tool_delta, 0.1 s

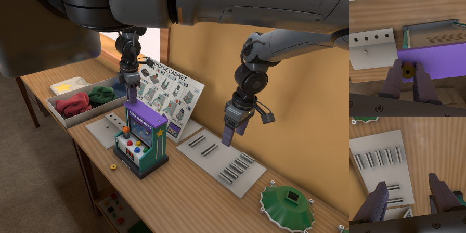R 218 466 529, 0 100 0, -72 0 -70, 68. L -144 477 741, 0 100 -1, 44 -1 -90, 22. Base. Camera 728, 3 60 80, 100 -6 0

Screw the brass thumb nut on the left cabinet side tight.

R500500500500500500500 L501501500500501556495
